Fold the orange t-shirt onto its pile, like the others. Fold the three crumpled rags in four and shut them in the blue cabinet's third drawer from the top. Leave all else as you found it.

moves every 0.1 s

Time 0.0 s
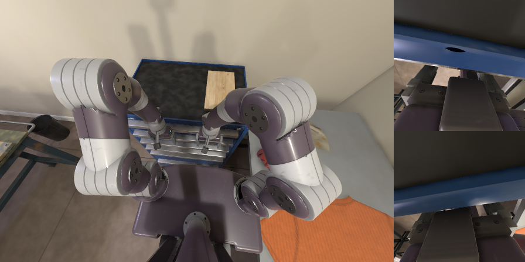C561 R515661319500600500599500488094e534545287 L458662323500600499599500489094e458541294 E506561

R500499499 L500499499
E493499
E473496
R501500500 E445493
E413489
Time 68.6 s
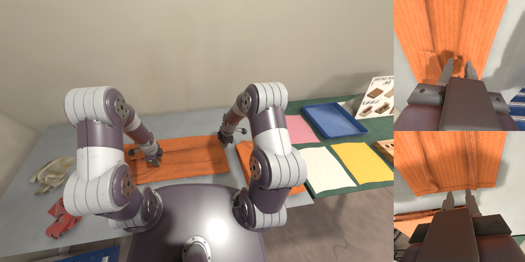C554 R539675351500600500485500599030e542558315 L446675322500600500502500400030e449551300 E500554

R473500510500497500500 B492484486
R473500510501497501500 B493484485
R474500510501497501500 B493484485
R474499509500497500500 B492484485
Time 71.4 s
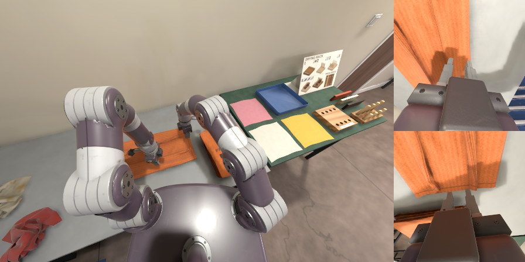C554 R484675368500600500466500594030e512575321 L446675322500600500502500400030e449551300 E500554

hold
R502499496500502500500 L500499505500497500500
R503499493500505500503 L499499512500493500500
R504500490500509500500 L498499520500490500500
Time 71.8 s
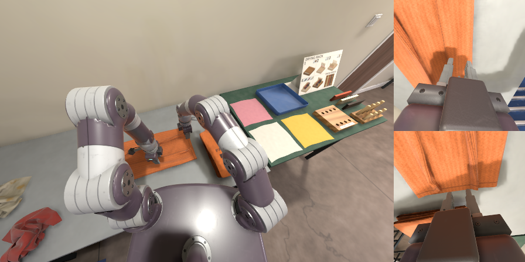C554 R485675367500600500469500595033e513575321 L446675324500600500506500400030e449551301 E500554

R505500487500511500500 L497499525500487500503
R506500485500512500500 L498499529501485500500
R506500485500513500500 L499499529501484500500
R506500485500513500500 L500499529501484500500
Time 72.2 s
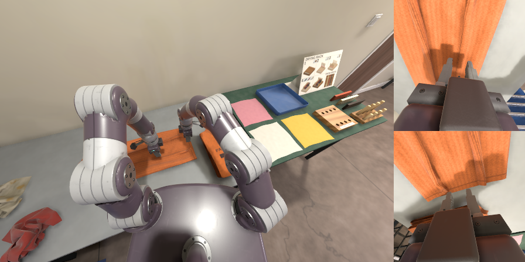C554 R487676361500600500486500599033e513571318 L445675336500600500527500404033e448554307 E500554

R506500485500513500503 L500499529500483500503
R506501485500513500500 L501499527500484500500
R505501486500513500500 L502500526501484500500
R505500487500513500500 L503500526501484500500
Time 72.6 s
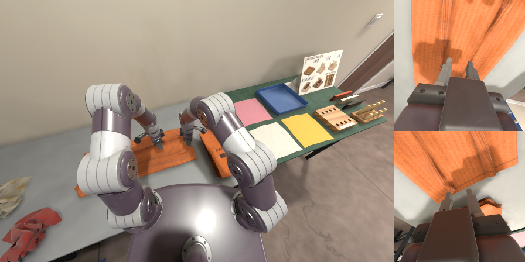C554 R489676356500600501506499600036e514568315 L445675348500600500549500413036e449558312 E500554

R505501487499513500503 L504500524501484500503
R505501488499513500500 L505500522501484500500
R504501489500513500500 L506500520501484500500
R504501489500513500500 L507499519501484499500
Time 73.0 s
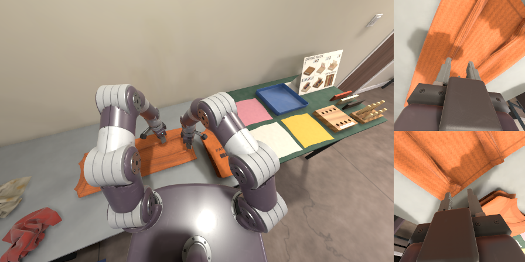C554 R490677351500600500522500597039e514566313 L446676357500600500566500425039e450561317 E500554

R504501489500514500500 L508500517500484499500
R504501490500514500500 L510500517500484500500
R504500491500513500500 L512500518501484500500
R504501490500513500500 L515500518501484500500
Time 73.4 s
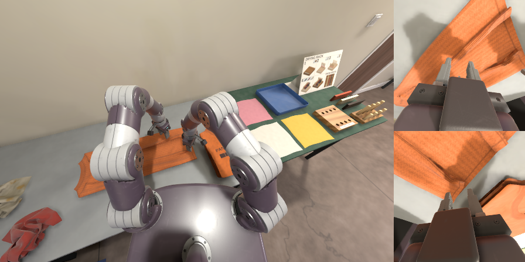C554 R492678347500600500544500590039e515565312 L450676366500600500584500446039e452565321 E500554

R503501489500514500500 L517500518500483500500
R503501489500513500500 L518501518500483500500
R503501490500513500500 L519501518501484499500
R503501490500513500500 L521501518501484499500
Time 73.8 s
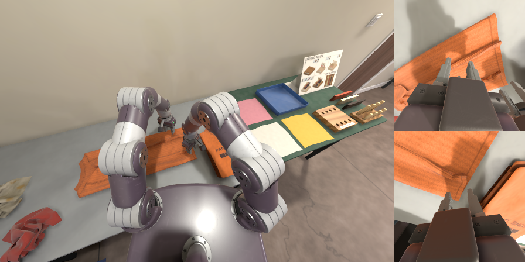C554 R493679343500600501561500579039e515564310 L457677374500600500595500468039e456570325 E500554

R502501490500514500500 L521502517500484500500
R502501491500514500500 L521502517500484500500
R503502492500513500500 L520502516501484499500
R502503492500513500500 L519503515501484499500
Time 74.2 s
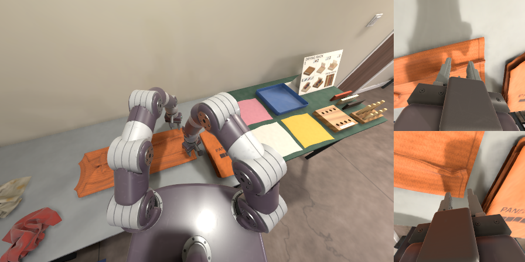C554 R494680339500600501575500566039e514563309 L466678382500600500600500491039e461575329 E500554

R502503492500513500500 L517504513501484500500
R501503493500513500500 L516504512501484500500
R501504494500513500500 L514505510500484499500
R501505496500514500500 L511506507500484499500
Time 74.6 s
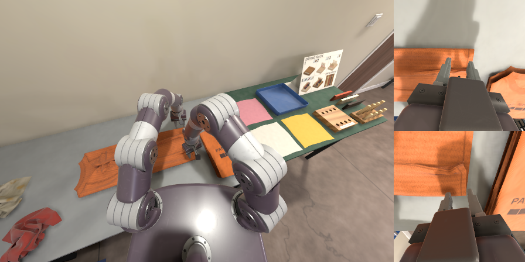C554 R494681337500600501587499550039e514564308 L472681387500600500599500515039e464581332 E500554

R501506497500514501500 L508508505500485500500
R500510498500510501500 L505512503501488500500
R501515498500507500500 L502517501501491500500
R500518498 L501522499
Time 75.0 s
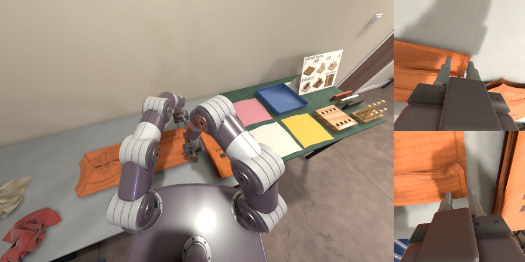C554 R494686336500600500594500535039e512567310 L475686389500600500594500533039e466587334 E500554

R500518499 L500523499
R500512500 L500515499
R501504499
hold
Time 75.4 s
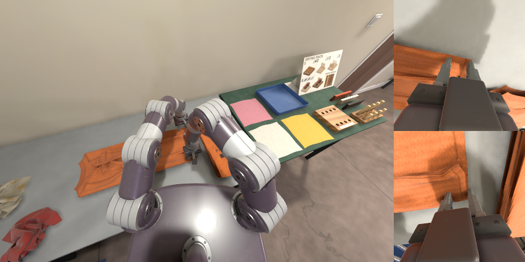C554 R494691336500600500594500534039e511571312 L475692389500600500594500534039e466591336 E500554

hold
hold
R500502498499500500493 L499501499500500500492
R499502498499500500490 L498501498500500500490
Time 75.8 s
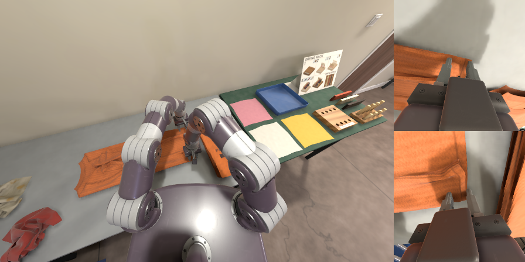C554 R494691336499600500594501534029e511571312 L474692390500600501594500534030e466591336 E500554

R498502498 L497501498
R498502498500500500490 L497501498499500500490
R498502497500500500490 L497501497499500500490
R498502497500500500497 L497501497500500500496
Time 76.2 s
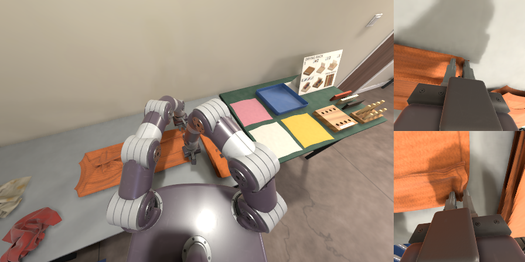C554 R493691336499600500594500534017e511571312 L473692389500600500594500535016e465591336 E500554

R498502498 L497501497
R498502498500500500491 L497501497500500500493
R498502498500500500491 L497501497
R498502498500500500497 L497501497499500500497
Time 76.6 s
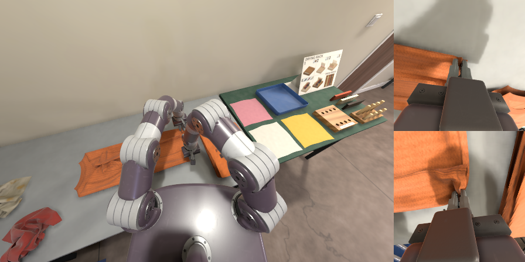C554 R492691336500600500594500534005e510571311 L472692389500600501594499535007e464590335 E500554

R497502497 L497501498
R497502497 L497501498
R497502498 L497501497
R498502498 L497501497
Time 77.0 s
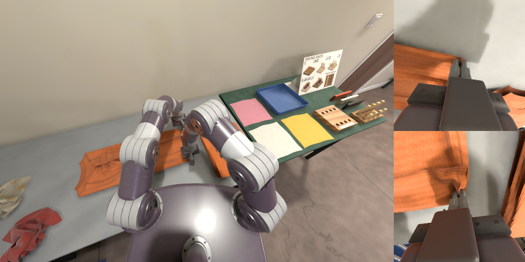C554 R491691335500600500594500534005e509571311 L471692388500600500594500535007e464590335 E500554

R499502498500500500490
hold
hold
R497497497 L496496497
R493491496 L492490496
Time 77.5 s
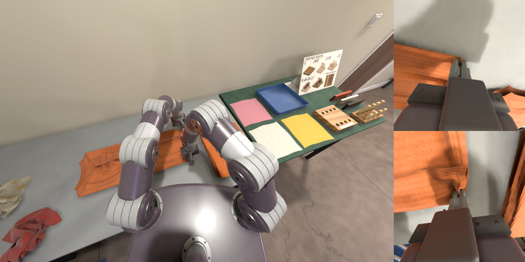C554 R490691335499600501594500534004e509571310 L471692388500600500594500535007e463589335 E500554

R488484495 L487483494
R485478493 L485476493
R483475492 L483474492
R481474492 L482474492500501501500
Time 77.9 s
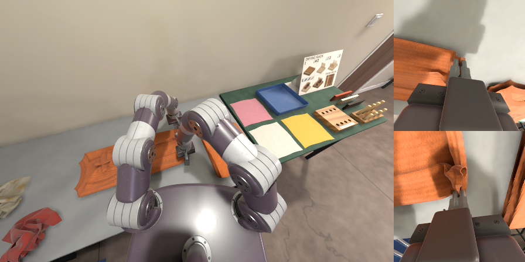C554 R484682332500600501594500534004e508565305 L465683385501600500594499535007e460581332 E500554

R480475493 L480474492501500501500
R480476492 L480474492502500501500
R480476492 L479475492502500501500
R480476491 L479476491502500501500
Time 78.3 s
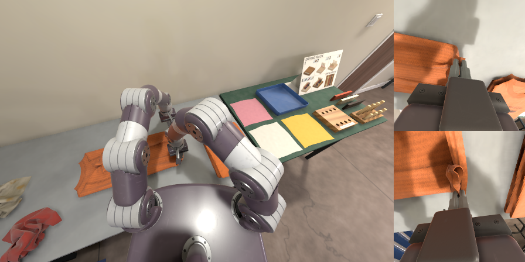C554 R475672329500600501594500534004e507560299 L456673383500600503594499534007e455571327 E500554

R479477491 L478477491502500502500
R478478491 L477477491502500502500
R478479492 L478477492502500501500
R479480492 L480479492502500501500
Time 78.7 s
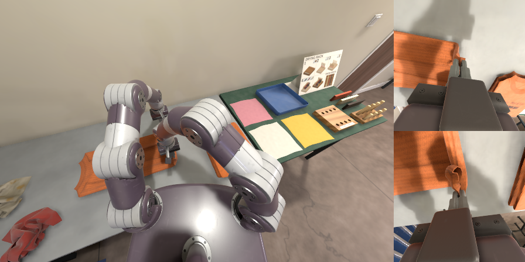C554 R466662326500600500594500534004e505557295 L446663379498600506594499534007e451563321 E500554

R483484493 L483484493502500501500
R489489495 L488489495501500501500
R494494497 L494493497
hold
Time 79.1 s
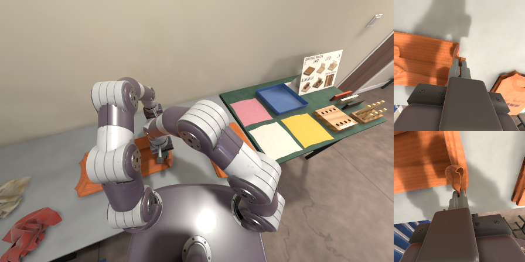C554 R461657324500600500594500534004e504556293 L441659378498600508594499534007e448559317 E500554

hold
hold
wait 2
R502499499 L502499499
L503499499
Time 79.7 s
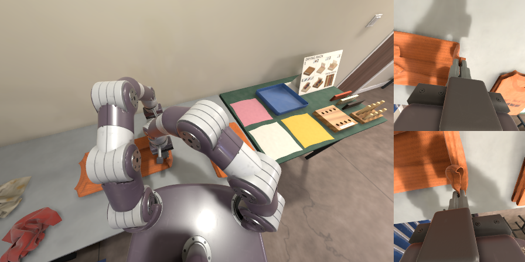C554 R461657324499600500594500534004e504556293 L441659377497600508594500534007e448559317 E500554

hold
hold
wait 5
B499502500
B497510500
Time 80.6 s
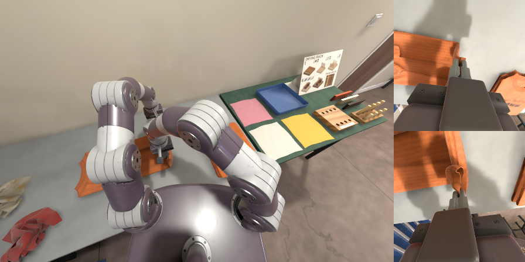C554 R461657324499600500594500534004e504556293 L441659377497600508594500534007e448559317 E500554

R501500498 B493522500
R498500498500499499500 B489533500
B485543500
B482551499
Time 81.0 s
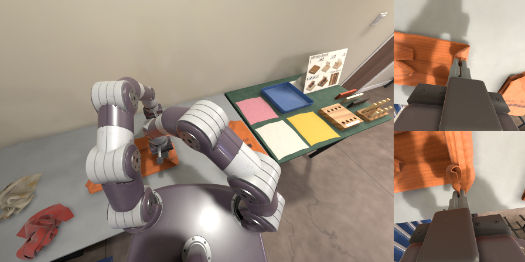C554 R460657323500600500594500535004e506556293 L441658377497600508594500534007e450559318 E500554

B480558499
B480561500
B479564500
B479564500
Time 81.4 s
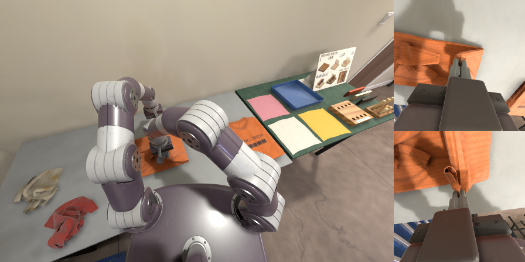C554 R460657324500600500594500535004e504556293 L441658377497600508594500534007e448559317 E500554

B480560500
B481556500
B483550499
R503499499 B486542499
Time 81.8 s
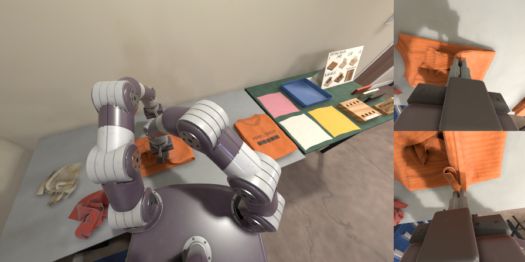C554 R461657324500600500594500535004e507556294 L442659378497600508594500534007e452559318 E500554

B489532500
B493521500
B497509500
hold
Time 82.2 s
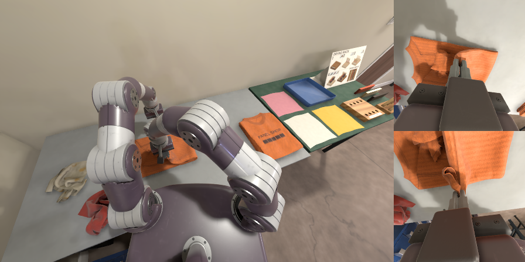C554 R462658324500600500594500535004e506556293 L443659378498600508594499534007e450559318 E500554

hold
B500500500
hold
hold
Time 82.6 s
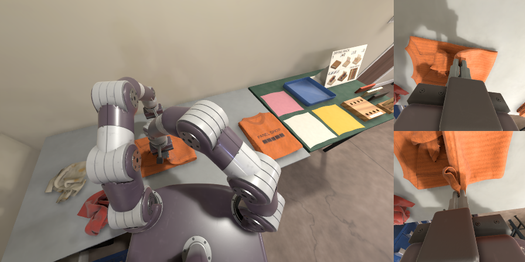C554 R461658324500600500594500535004e504556293 L441659377497600508594500534007e449559317 E500554

hold
hold
hold
hold
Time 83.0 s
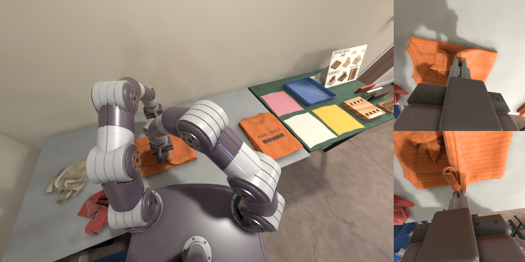C554 R461657324500600500594500535004e504556293 L441659377497600508594500534007e448559317 E500554

hold
hold
Re500499500 Le500504498
hold
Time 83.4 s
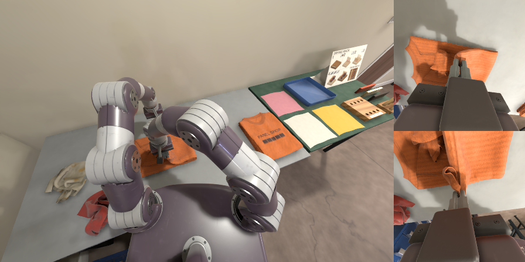C554 R461657324500600500594500535004e504555293 L441658377497600508594500534007e449559317 E500554

hold
R497502498 L497502498
R493507496 L492507496499500500500
R488512494 L487512494497500499500
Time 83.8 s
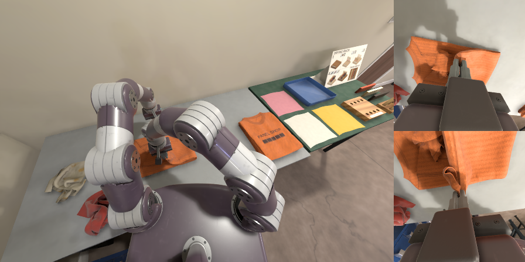C554 R459659323500600500594500535004e502557293 L439660376498600507594500534007e447560317 E500554

R484515493 L484515493497500499500
R482518492 L481517492497500499500
R481518492 L480518491497500499500
R481518492 L481518491497500500500
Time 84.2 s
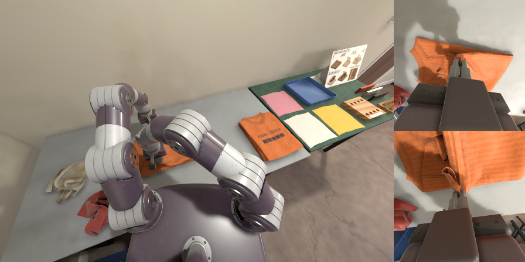C554 R451667320501600500594499535004e496563293 L431668373500600502594499534007e443564320 E500554

R480519492 L480519491497500500500
R480519492 L480519491
R480519492 L480518492
R480519491 L480518491
